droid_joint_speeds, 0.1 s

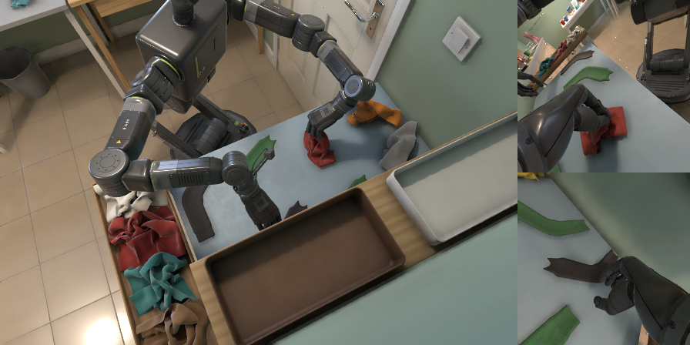R joints 132 67 -121 106 -110 68 -118, 543 -389 107, 0 0 -100, 94 -35 0, 30, tips 15 24 124, 21 70 125, 4 69 125, -12 70 122, -27 72 109. L joints 93 3 -70 45 109 -100 -89, 543 -18 63, 0 0 -100, 70 71 1, 0, tips 12 -42 125, 20 -47 124, 4 -54 126, -13 -48 121, -27 -49 110. Torso joints 191. Base. Camera 668 -619 1043, -21 34 -92, 88 47 -3

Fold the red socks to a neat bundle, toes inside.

[0.00, 0.00, 0.00, 0.00, 0.00, 0.00, 0.00, 0.69, 0.000, 0.000, 0.000, 0.000, 0.000, 0.000, 0.000, 0.000, 0.000, 0.000, 0.000, 0.000, 0.000, 0.000, 0.000, -0.13, 0.12, 0.00, 0.20, -0.05, 0.07, 0.02, 1.00, 0.000, 0.000, 0.000, 0.000, 0.000, 0.000, 0.000, 0.000, 0.000, 0.000, 0.000, 0.000, 0.000, 0.000, 0.000, 0.000, 0.000, 0.000, 0.00]
